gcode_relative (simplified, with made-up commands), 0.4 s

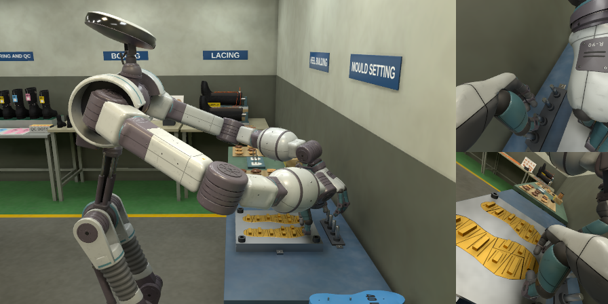R 712 -54 863, -1 3 -100, -1 100 3, 26, tips 25 26 134, 25 91 135, 8 54 83. L 834 23 911, 1 0 -100, -83 55 -1, 25, tips 21 -36 153, 34 -80 155, 9 -81 154. Base. Camera 439 -1426 1547, -2 97 -26, 100 1 -1

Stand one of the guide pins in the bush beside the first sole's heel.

T1 G91 G1 X51.9 Y-38.2 Z63.7 A-1.0 B0.1 C-23.1 S26.4
T1 M100 (thumb) -1.0 0.0 0.2
T1 M100 (index) 0.3 -1.5 0.1
T1 M100 (middle) 0.0 0.3 4.8
T2 G91 G1 X0.0 Y0.0 Z0.0 A0.0 B0.0 C0.0 S24.9
